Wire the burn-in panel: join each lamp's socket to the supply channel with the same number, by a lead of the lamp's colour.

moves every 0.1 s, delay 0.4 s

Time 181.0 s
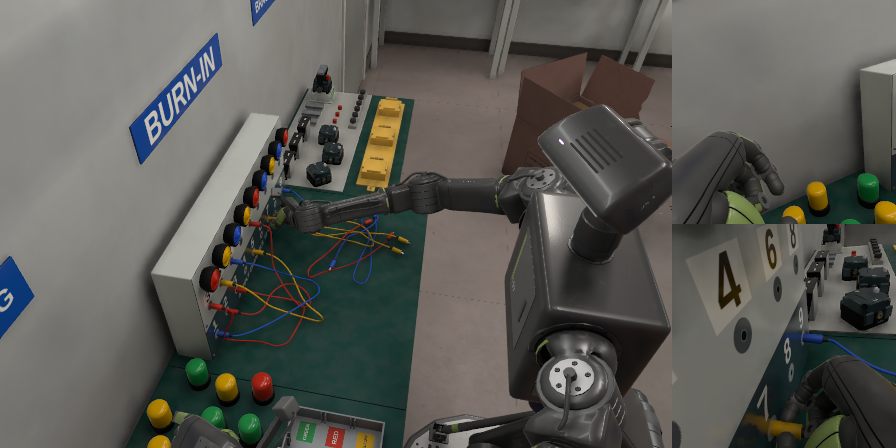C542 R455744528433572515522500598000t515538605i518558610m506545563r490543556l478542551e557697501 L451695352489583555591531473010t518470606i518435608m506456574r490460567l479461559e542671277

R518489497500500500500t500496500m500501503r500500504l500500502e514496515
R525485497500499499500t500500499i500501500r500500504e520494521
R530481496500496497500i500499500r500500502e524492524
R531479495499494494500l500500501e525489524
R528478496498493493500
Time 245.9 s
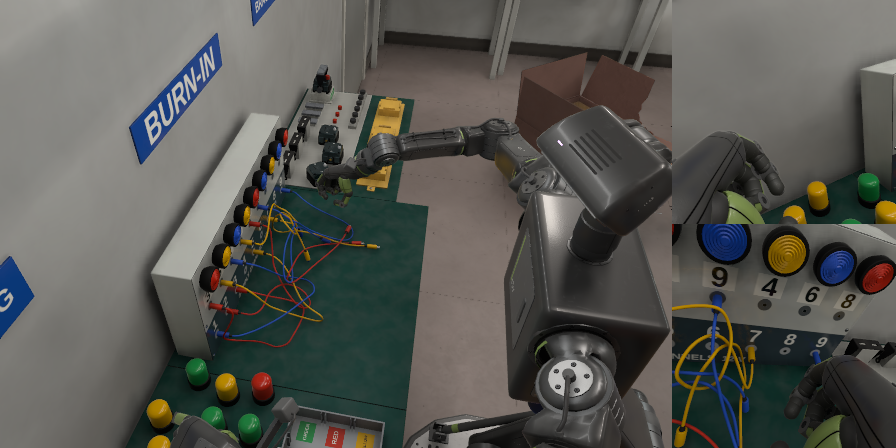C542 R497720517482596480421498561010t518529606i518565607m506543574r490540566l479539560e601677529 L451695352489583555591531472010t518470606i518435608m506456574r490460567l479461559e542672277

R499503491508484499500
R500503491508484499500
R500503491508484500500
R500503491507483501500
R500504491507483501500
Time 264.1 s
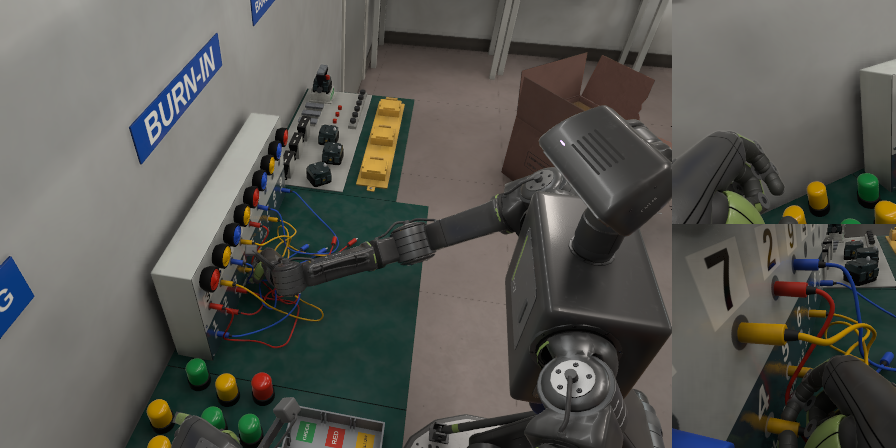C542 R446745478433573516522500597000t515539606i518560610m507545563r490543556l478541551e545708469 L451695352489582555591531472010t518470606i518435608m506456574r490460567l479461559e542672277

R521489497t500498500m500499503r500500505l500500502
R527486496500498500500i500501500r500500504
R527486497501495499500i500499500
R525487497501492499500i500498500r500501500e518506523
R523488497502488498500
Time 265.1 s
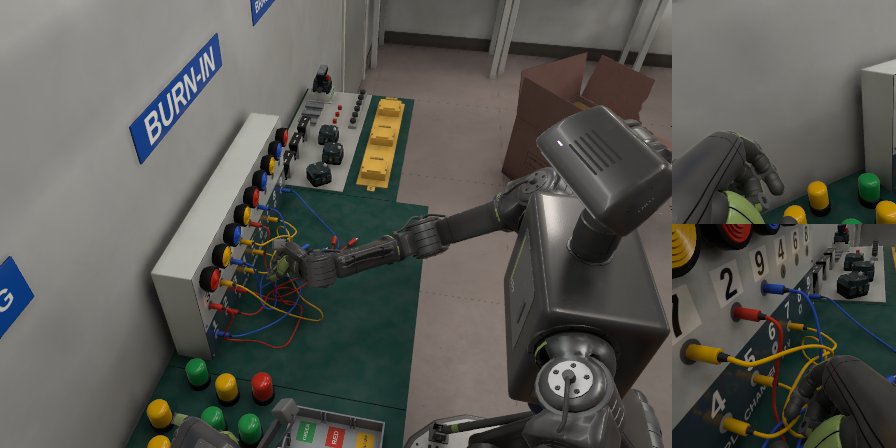C542 R462736475433574507507497600010t518529606i518565608m507543574r490541566l479539559e560715485 L451695352489582555591531472010t518470606i518435608m506456574r490460567l479461559e542671277

R523486502504481498500e524487533
R522486504504482499500e524483533
R521485506503482499500
R521484508503481499500
R520483509503481500500
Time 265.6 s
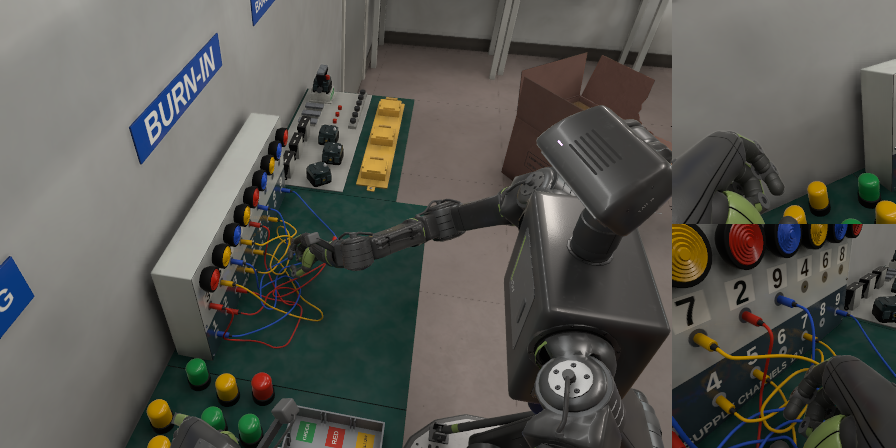C542 R476729473437577488470490595010t518529606i518565608m507543574r490541566l479539559e573712501 L451695352489582555591531472010t518470606i518435608m506456574r490460567l479461559e542671277

R519483511504482500500
R518483512504482500500
R517483513503481500500
R517484514503481501500
R516484515504481501500
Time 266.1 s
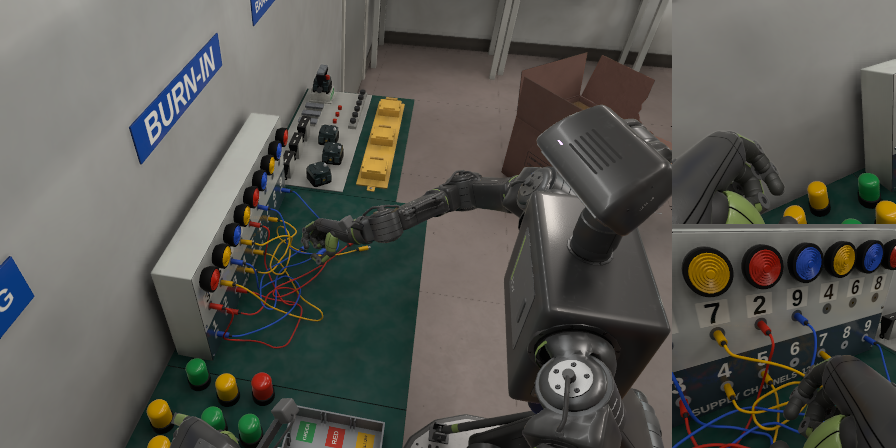C542 R487721476445579473440484578010t518529606i518565608m507543574r490541566l479539559e588700517 L451695352489582555591531472010t518470606i518435608m506456574r490460567l479461559e542671277

R515483515504482501500
R515483515503482502500
R516483515503481502500
R516484514503481502500
R514484512502484502500
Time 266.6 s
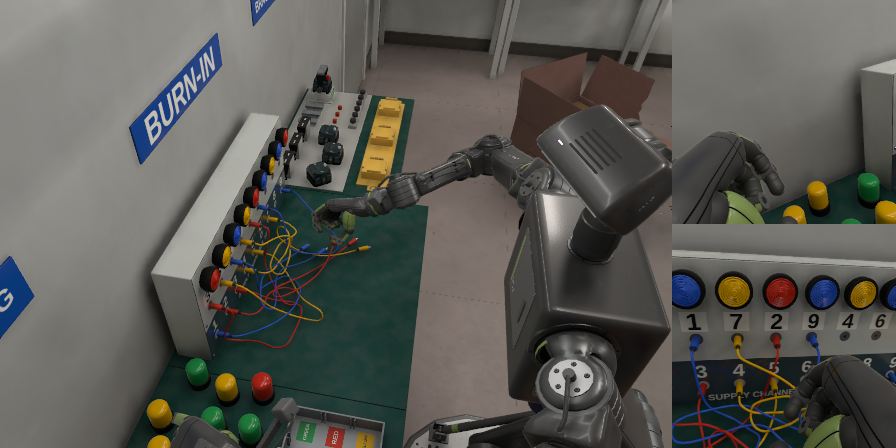C542 R495714482454581463419479555010t518529606i518565608m507543574r490541566l479539559e604680528 L451695352489582555591531472010t518470606i518435608m506456574r490460567l479461559e542671277

R512487510502486502500
R511488510502486502500
R511488510502486502500
R512487510502487502500
R513486510502487502500
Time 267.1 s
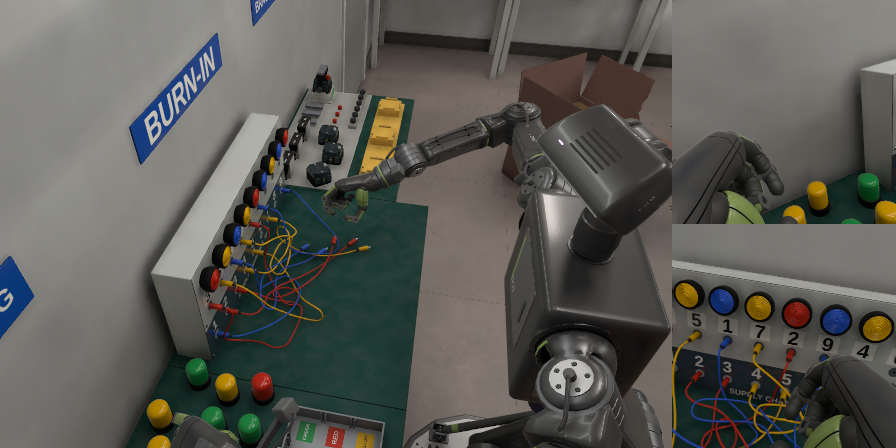C542 R504705490466582454406474523010t518529606i518565608m507543574r490541566l479539559e615663530 L451695352489583555591531472010t518470606i518435608m506456574r490460567l479461559e542671277

R514485511501488502500
R513485510500491502500
R512487509500495501500
R508491505500497500500
R504496501
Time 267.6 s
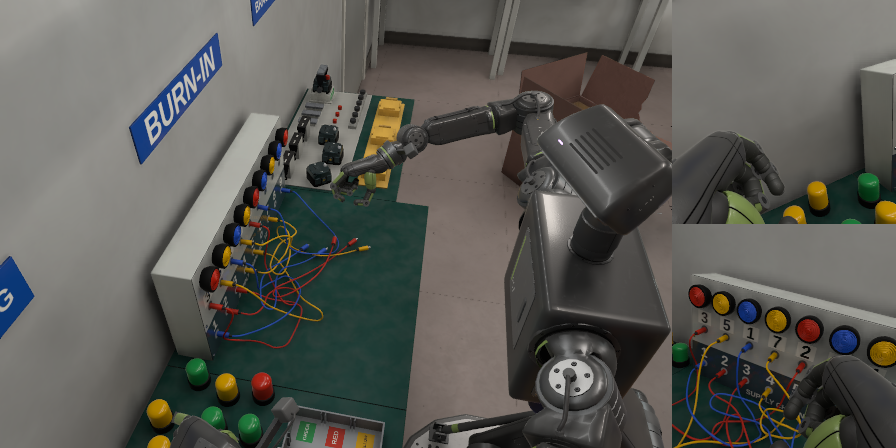C542 R509699495473582450405470502010t518529606i518565608m507543574r490541566l479539559e620657529 L451695352489583555591531472010t518470606i518435608m506456574r490460567l479461559e542671277

hold
hold
hold
hold
hold
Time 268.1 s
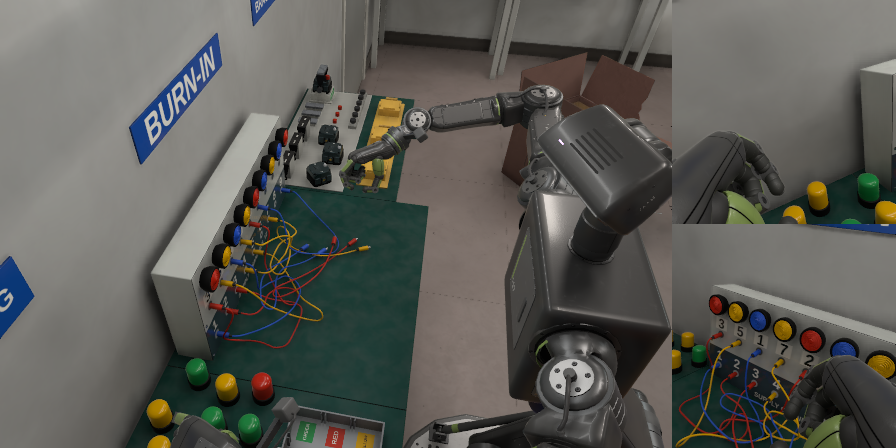C542 R513695498476582448405469495010t518529606i518565608m507543574r490541566l479539559e622654529 L451695352489583555591531472010t518470606i518435608m506456574r490460567l479461559e542671277

R501499499
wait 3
B500498500
B500494500
B500487500
B500481500
B500474500
B500469500
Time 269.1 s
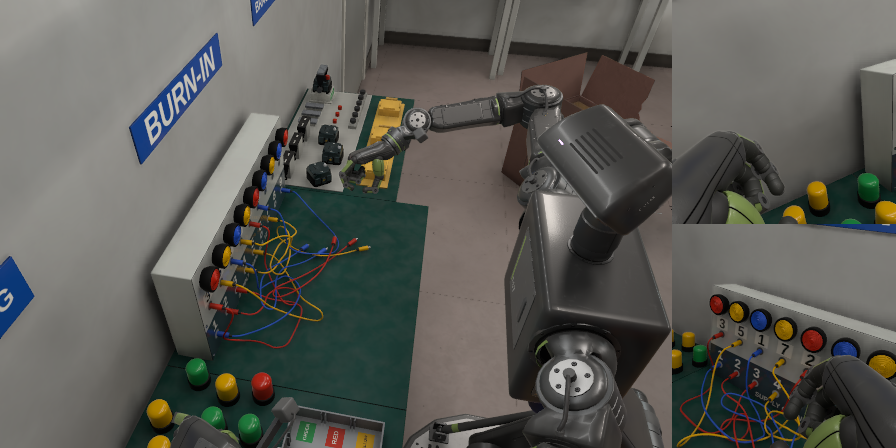C542 R513695498476582448405469495010t518529606i518565608m507543574r490541566l479539559e622654530 L451695352489582555591531473010t518470606i518435608m506456574r490460567l479461559e542671278

B500464499
B500459499
B500453500
B500450500
B500446499
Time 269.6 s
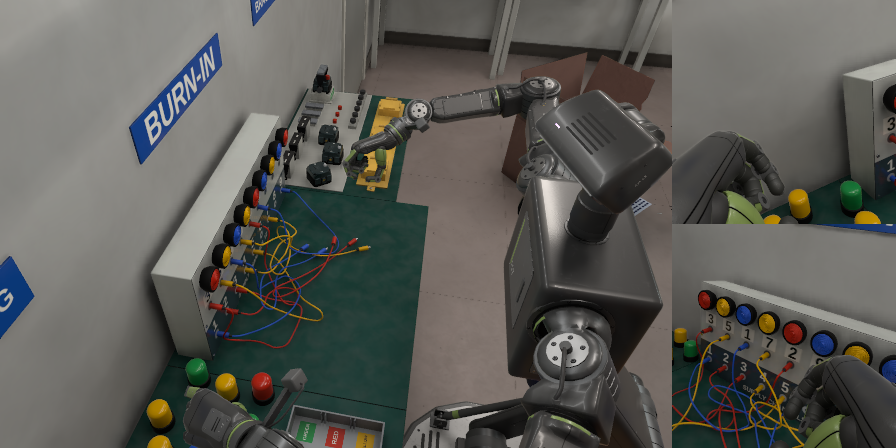C542 R517695515476582448405469495010t518529606i518565608m507543574r490541566l479539559e625654544 L454695369489582555591531472010t518470606i518435608m506456574r490460567l479461559e545671292

B500442499
B500439500
B500437500
B500434499
B500433499
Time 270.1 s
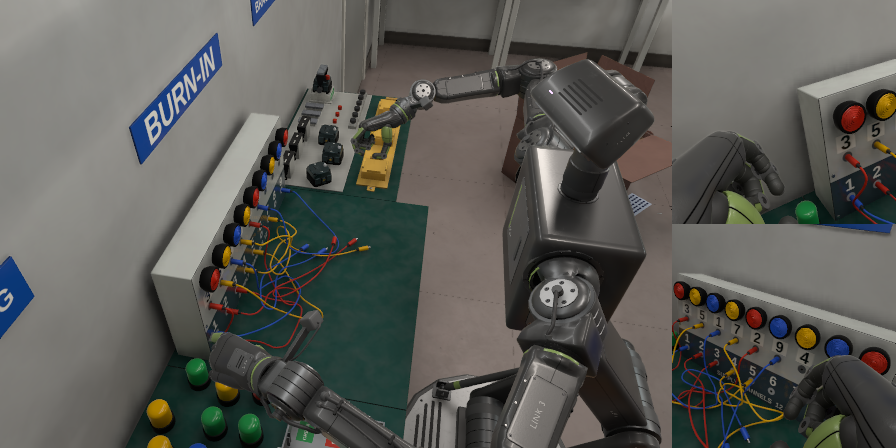C542 R523695543476582448405469495010t518529606i518565608m507543574r490541566l479539559e631654571 L460695398489582555591531472010t518470606i518435608m506456574r490460567l479461559e551671319

B500432499
B500432499
B500432499
B500433500
R501499499 B500434500
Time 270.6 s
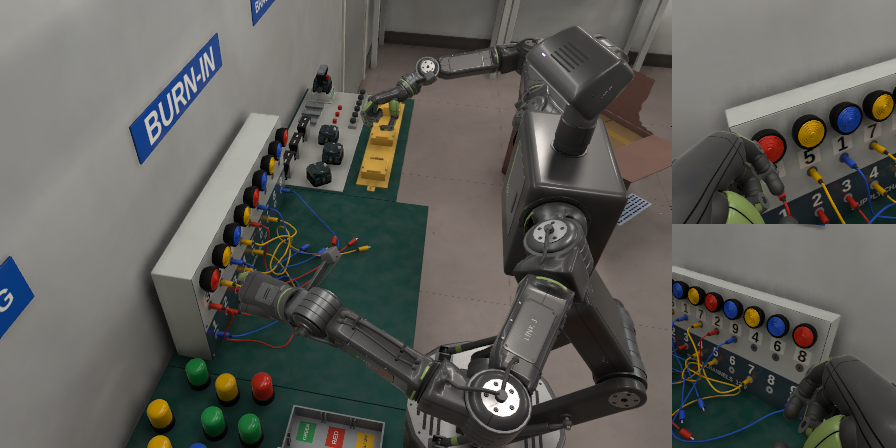C542 R530695575476582448405469495010t518529606i518565608m507543574r490541566l479539559e639654606 L467695430489583555591531472010t518470606i518435608m506456574r490460567l479461559e558671354

B500436499
B500438499
B500442499
B499444500
B499449499
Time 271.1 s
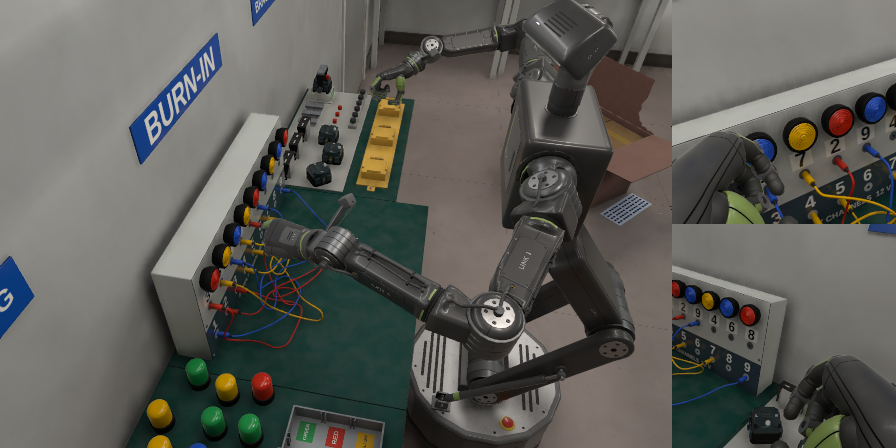C542 R539695614476582448405469496010t518529606i518565608m507543574r490541566l479539559e647654641 L475695469489583555591531472010t518470606i518435608m506456574r490460567l479461559e565671390

B500453500
B500458499
B500462500
B500468500
B500474500
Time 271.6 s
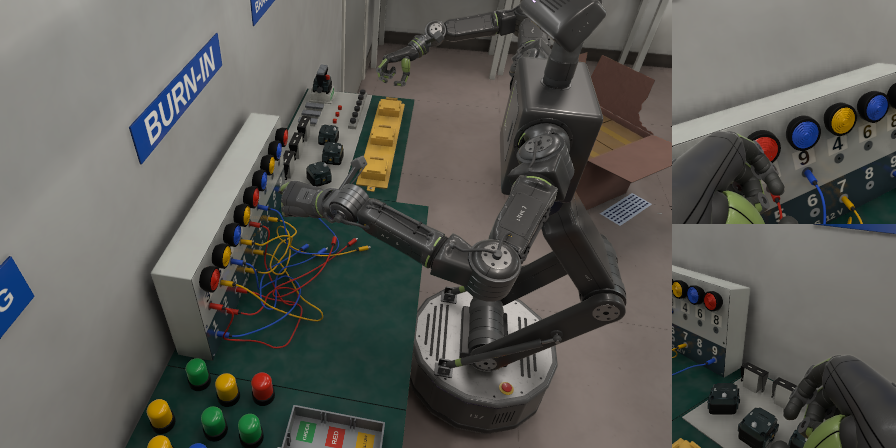C542 R545695640475582448405469496010t518529606i518565608m507543574r490541566l479539559e654654669 L481695494489583555591531471010t518470606i518435608m506456574r490460567l479461559e571671418

B500480499
B500486500
B500492500
hold
hold
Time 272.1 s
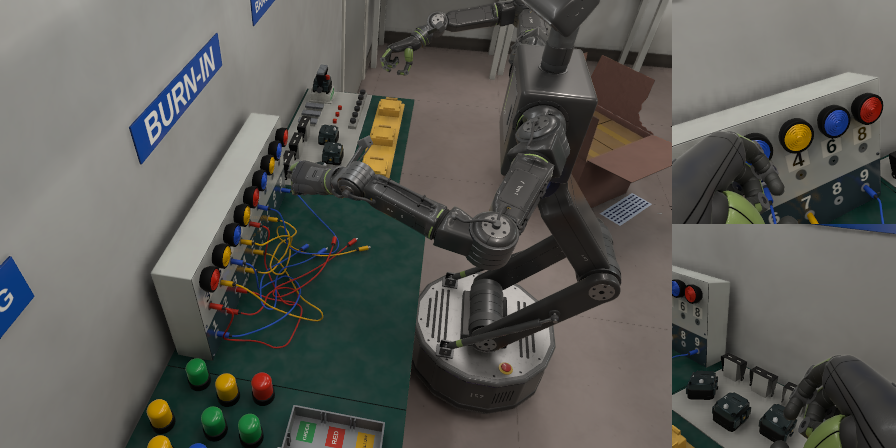C542 R548695656475582448405469496010t518529606i518565608m507543574r490541566l479539559e657654685 L484695511489583555591531471010t518470606i518435608m506456574r490460567l479461559e575671434

hold
hold
hold
L501504500
L500510499
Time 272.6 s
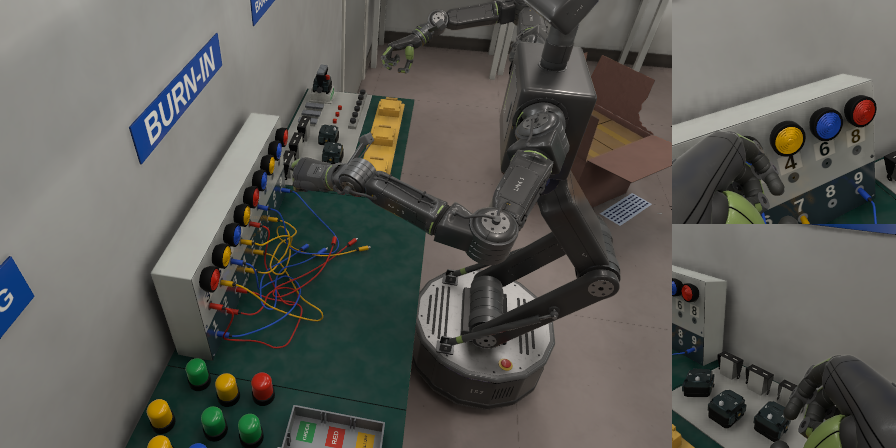C542 R549695657476582449405469496010t518529606i518565608m507543574r490541566l479539559e658654687 L485695512489582556591531471010t518470606i518435608m506456574r490460567l479461559e575671436

L500517497499501499500
L499522497497503498500
L498530496494505497500
L497536496491507496500
L497541496489508495500
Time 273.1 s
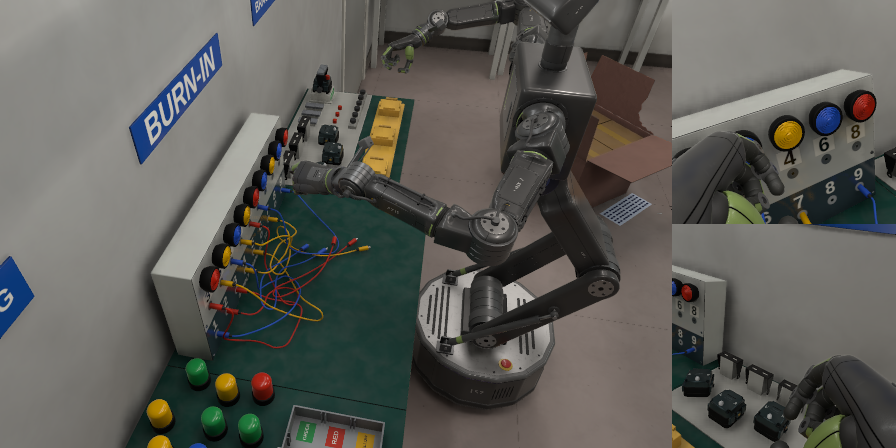C542 R549695657475582448405469496010t518529606i518565608m507543574r490541566l479539559e658654687 L484701511491583555591530470010t518470606i518435608m506456574r490460567l479461559e575672436

L496545496488509494500
L495546496487508495500
L494545497487508496500
L493541498488507497500e482509520
L492537500489506497500
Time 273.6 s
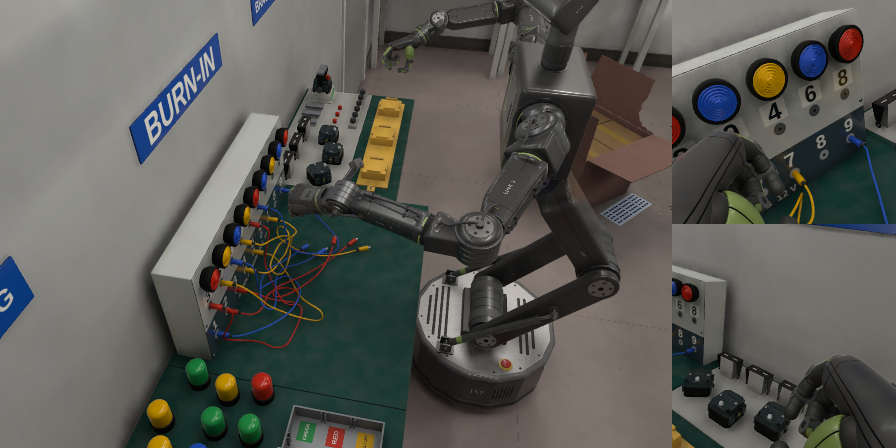C542 R549695657475582448405469496010t518529606i518565608m507543574r490541566l479539559e658654687 L483723509505592539587515453010t518470606i518435608m506456574r490460567l479461559e569679442

L491530500492504498500
L492524501495503499500
L494518501
L497512501r500499499
L499506500
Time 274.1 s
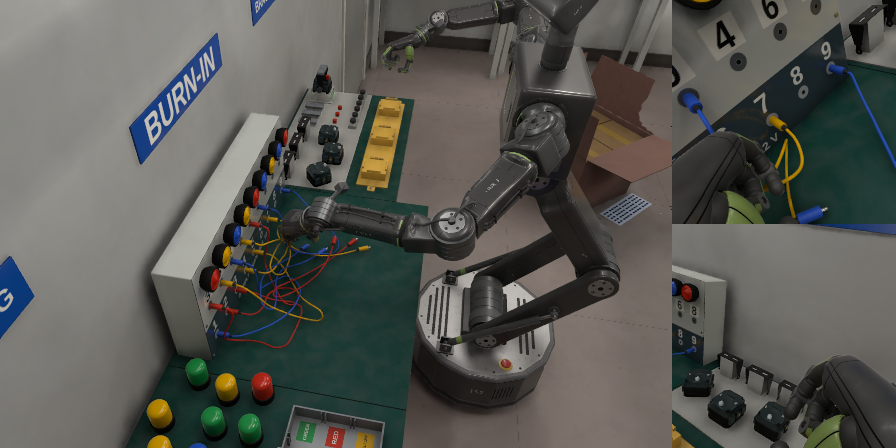C542 R549695657475582448405469496010t518529606i518565608m507543574r490541566l479539559e658654687 L479742508513597521582501443010t518470606i518435608m506456574r490460567l479461559e560685453

hold
hold
Li500501500
L501500500
L502502502499499499500l500500501
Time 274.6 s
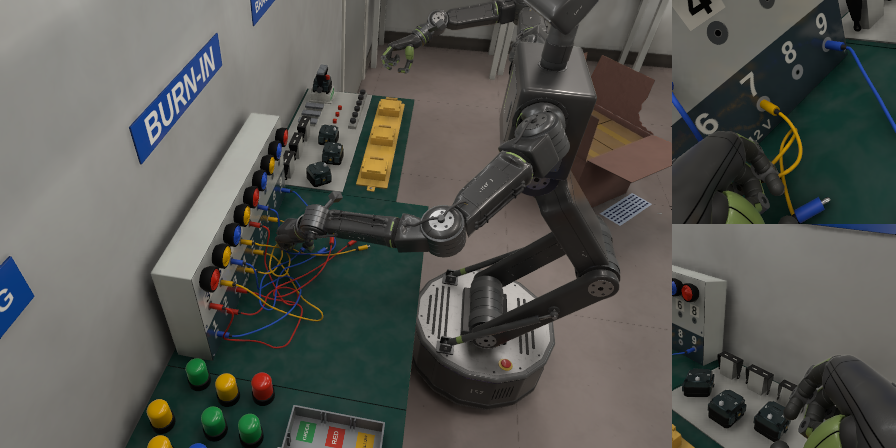C542 R549695657475582448405469496010t518529606i518565608m507543574r490541566l479539559e658654687 L477748508513597519581500442010t518470606i518435608m506456574r490459566l479461559e558687457

L503505504499497499500r500501500
L504508505499496498500
L504510504499496497500r500501501
L503511503499496498500l501499500
L502511502499497498500
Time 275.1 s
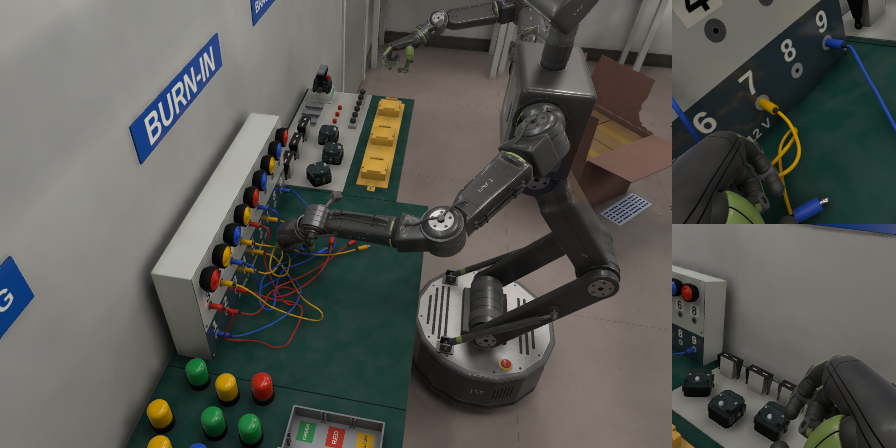C542 R549695657475582448405469496010t518529606i518565608m507543574r490541566l479539559e658654687 L477749509513597518583499444009t518470606i518436608m506456574r490459566l479461560e558688457

L502510501r500499500
L502507500
L502505499t500501500
Ll500500499
hold
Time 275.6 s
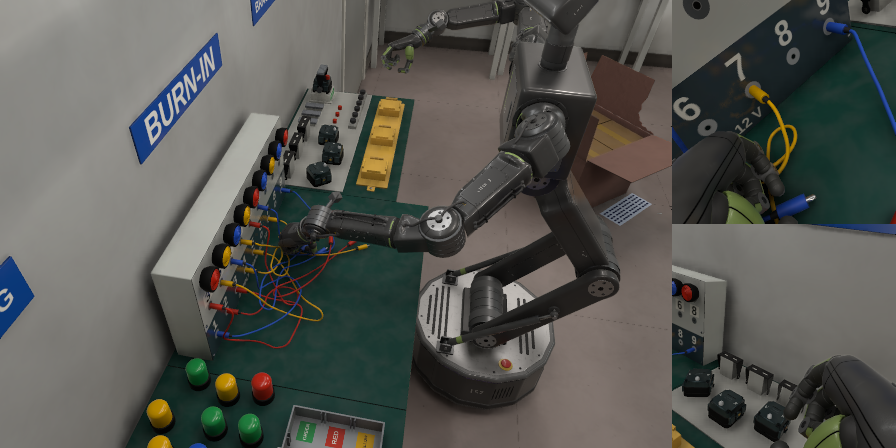C542 R549695657475582448405469496010t518529606i518565608m507543574r490541566l479539559e658654687 L478755511516597517586495449009t517470606i518436608m506456574r490460566l479460560e558689459

Ll500501499
Ll500501500
Li500500501r500500499
hold
Lt501501501
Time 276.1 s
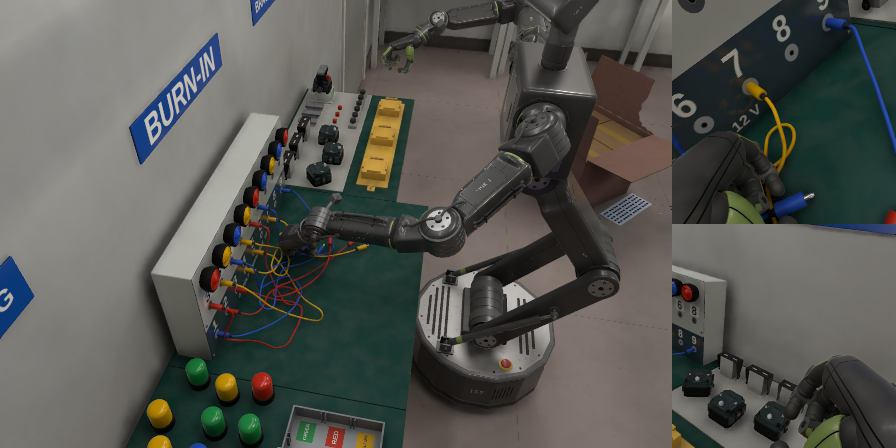C542 R549695658475582448405469496010t518529606i518565608m507543574r490541566l479539559e658654687 L478755511515597517586495449009t517470606i518436608m506456574r490460566l479460559e558690459

L502503500499500498500t500496501i500506500
L502504501498499496500i501506499r500500501
L503505501497498495500t500496500i501506499
L503504500498499496500t500497499i501506499
Li500501499
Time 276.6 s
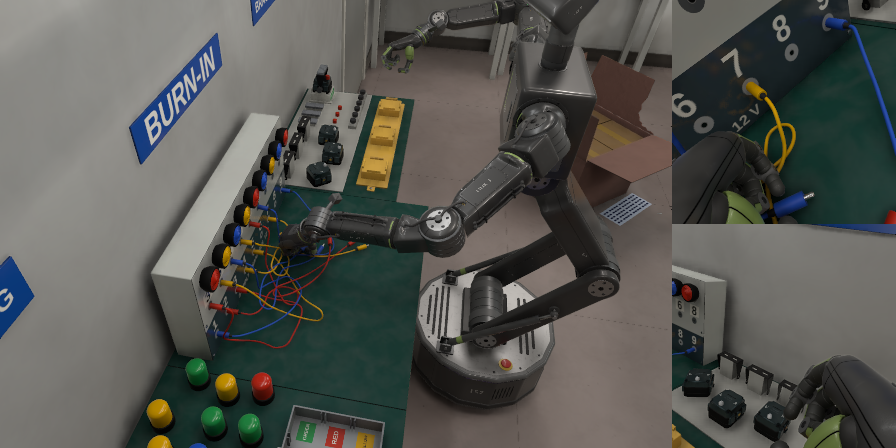C542 R549695657475582448405469496010t518529606i518565608m507543574r490541566l479539559e658654687 L478755511516597516586495449009t517470606i517436609m506456574r490460566l479461559e557690459

Lt500499500
Lt501500499i501503498r500500499
Lt500501500i500502500
Lt500496500i500504500
Li500500501
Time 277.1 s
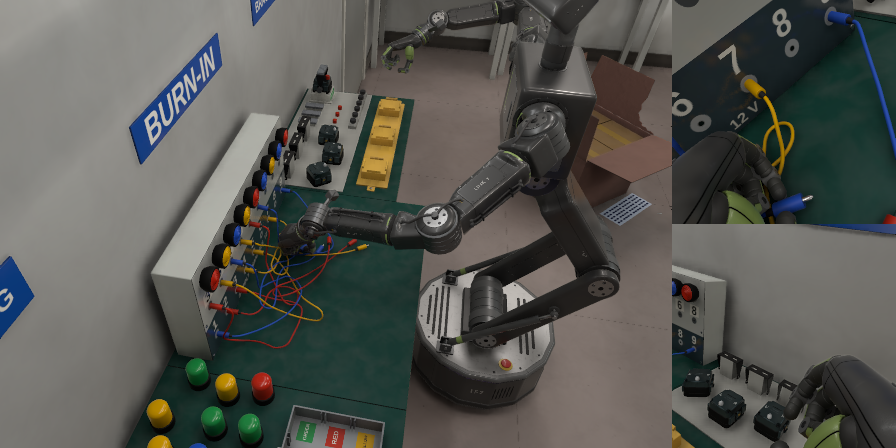C542 R549695658475582448405469496010t518529606i518565608m507543574r490541566l479539559e658654687 L478755511519597515587490451003t517466606i518439607m506456574r490460566l479461559e556689461

Li500499500
L503504499t500500499i500502499
Lt500497497i501506497m500500498r500500499l500499499
Lt501494496i502510496m500500497r500500497l501500497
Lt501491495i502511495m500500497l501500497
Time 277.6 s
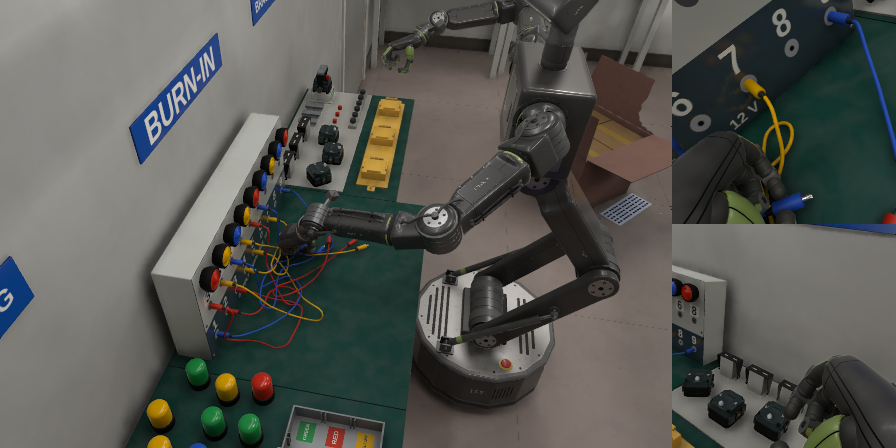C542 R549695658475582448405469496010t518529606i518565608m507543574r490541566l479539559e658654687 L478755511519597515587490451001t518464607i518439608m506456574r490460566l479461559e556689460

Lm500500497r500500497l501500497
Li502510495m500500497r500500497l501500497
Lm500500497
Lm500500497r500500497l500500498
Lm500500497l500500498
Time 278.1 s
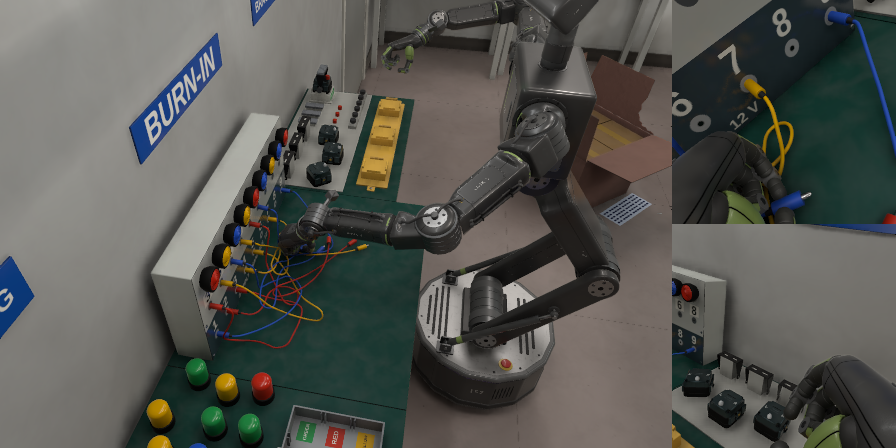C542 R549695658475582448405469496010t518529606i518565608m507543574r490541566l479539559e658654687 L478755511519597515587490451000t518463605i518441607m506456570r490460562l479461556e556689461

L504501500t501488493i502514492m500500497r500499497l500499498
L504495501500500500500t502486492i503516491m500500497
L504490503m500500497l500499499
L504487504501498500500t502485491m500499498r499499499l500499499
L504487503501496500500m500499498
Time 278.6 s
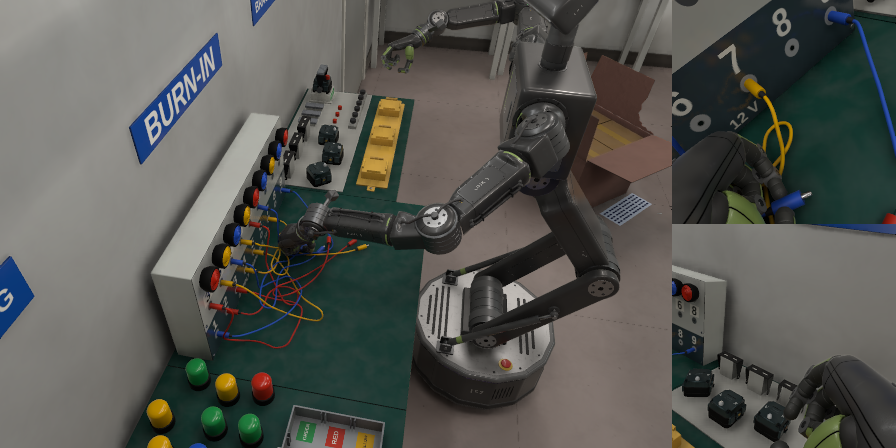C542 R549695657475582448405469496010t518529606i518565608m507543574r490541566l479539559e658654687 L478755511519597514587490451000t518463605i520441607m506456566r491460559l479461553e556689460

L503490501502493499500i503516491r499499499l500499499
L503492501503489499500e503493492
L503493501504486499500
L503493501505484499500t502484491i503516490r500498499
L503493501505483500500t502484490
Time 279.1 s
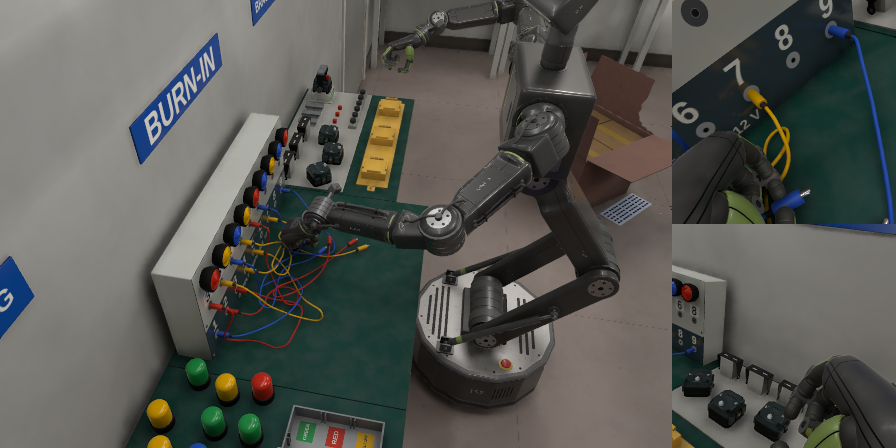C542 R549695657475582448405469496010t518529606i518565608m507543574r490541566l479539559e658654687 L480750513519597518590491458000t518463606i519442608m506455563r490458557l478459551e558687457

L503492501505483500500
L503492501505482500500
L503492501505482501500
L503493501505482501500
L502492500505482501500
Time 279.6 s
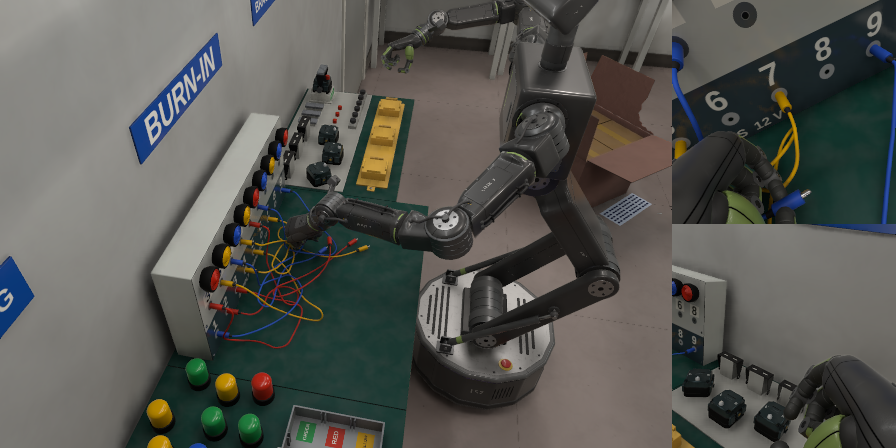C542 R549695657476582448405469496010t518529606i518565608m507543574r490541566l479539559e658654687 L481747514513595530598492483000t518463606i518442608m506455563r490457556l478458551e561685452

L502492500505482501500
L501492500505481502500
L501492500505481502500
L501492500505482503500
L500492500504482503500
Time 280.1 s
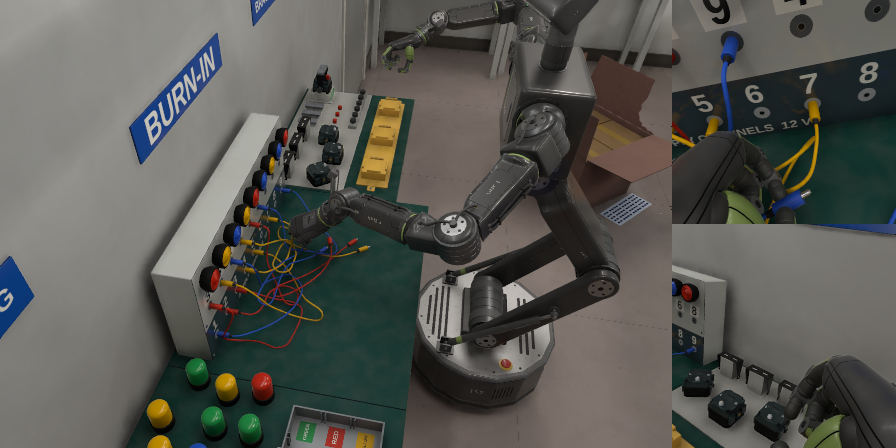C542 R549695657476582448405469496010t518529606i518565608m507543574r490541566l479539559e658654687 L481743515500591541599494515000t518463606i518442608m506455563r490457556l478458551e564686449

L499492499504482503500
L499492499504482504500
L498493499504482504500e498507506
L497494498504482504500e496506508
L496495498503482504500e495508510
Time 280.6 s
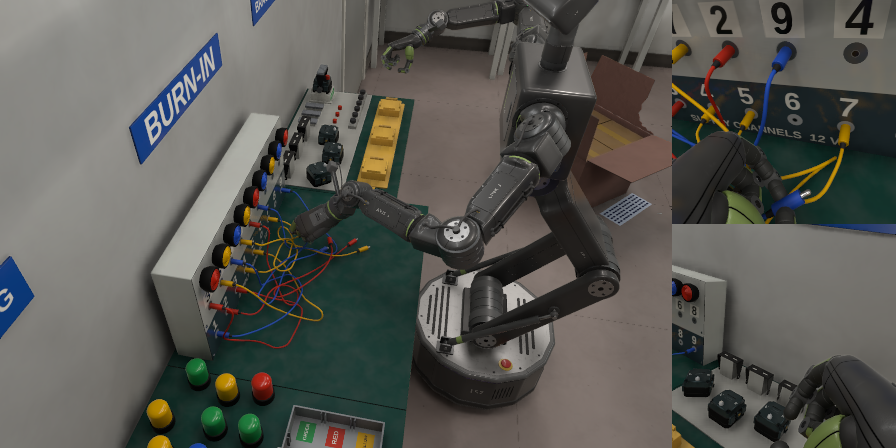C542 R549695657476582448405469496010t518529606i518565608m507543574r490541566l479539559e658654687 L480739515481587545588495547000t518463606i518442608m506455563r490457556l478458551e566689449

L496497499503482504500e494510513
L495498499503482504500
L494499498502482505500
L495501499502482505500
L495501499501482505500
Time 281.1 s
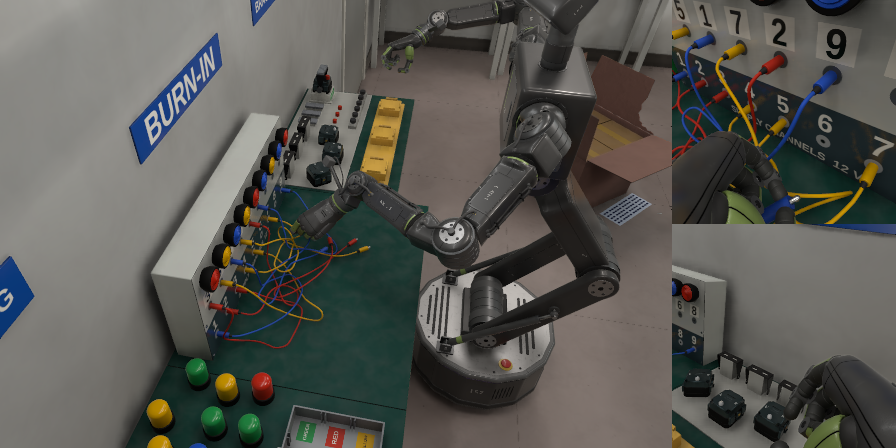C542 R549695657476582448405469496010t518529606i518565608m507543574r490541566l479539559e658654687 L477736514458581540566497575000t518463606i518442608m506455563r490457556l478458551e564693454

L495501499501482505500
L495502499501483505500
L495502499501485504500
L495502499500487504500
L495502499500490503500e493502515
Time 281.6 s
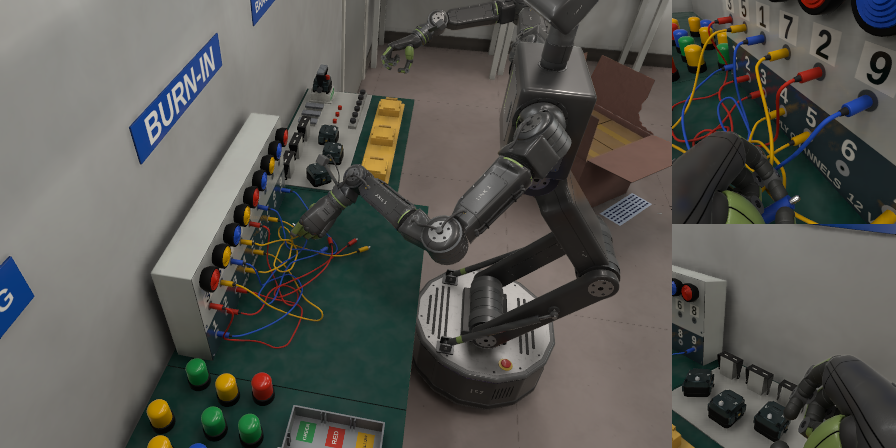C542 R549695657476582448405469496010t518529606i518565608m507543574r490541566l479539559e658654687 L473737513440576526538499592000t518463606i518442608m506455563r490457556l478458551e560700464

L493504498500494502500
L490507497500496501500
L486513497
L484514497
L487512496
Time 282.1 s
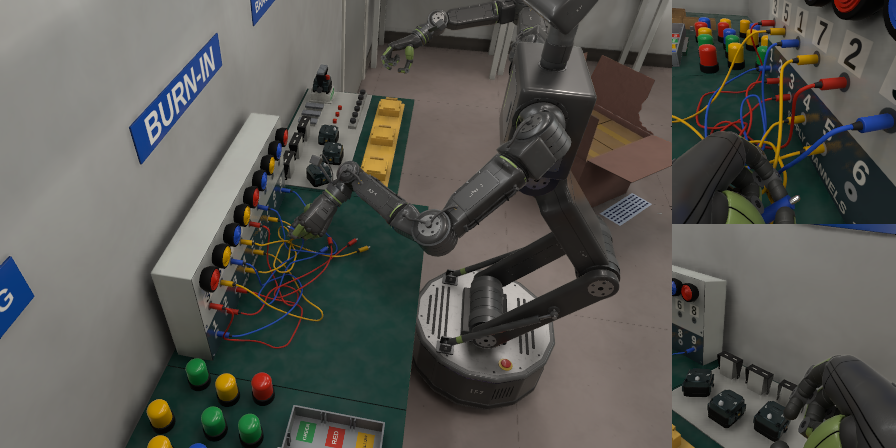C542 R549695658475582448405469496010t518529606i518565608m507543574r490541566l479539559e658654687 L469739513432572514521500598000t518463606i518442608m506455563r490457556l478458551e557703473

L492508497
hold
L500501499
hold
hold
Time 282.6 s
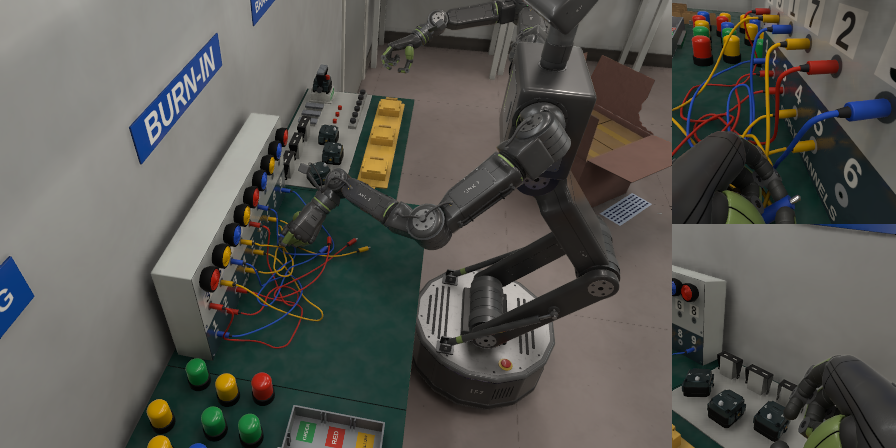C542 R549695658475582448405469496010t518529606i518565608m507543574r490541566l479539559e658654687 L462745512432572513519500598000t518463606i518442608m506455563r490457556l478458551e556704478

hold
L505497498
L509494498t501485492i503515491
L513492498t501486492i503514491
L514492499500502500500t501487493i503513492
L513493500500504498500t501488493
